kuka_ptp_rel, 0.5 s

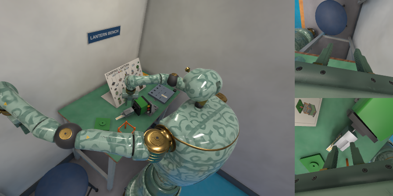R joints 87 4 -90 71 117 -107 138, 500 17 118, -6 -1 -100, -60 -80 4, 31. L joints 96 55 -66 35 116 -128 -52, 521 613 255, 0 0 -100, 97 25 0, 54. Torso joints 326. Base. Camera -72 533 923, 47 -57 -67, -63 -75 20

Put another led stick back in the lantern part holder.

R: PTP_REL {A1 0.23, A2 -13.39, A3 -7.47, A4 -15.38, A5 -2.16, A6 10.68, A7 31.38}
L: PTP_REL {A1 0.03, A2 -0.05, A3 0.01, A4 -0.13, A5 -0.04, A6 0.01, A7 -0.08}
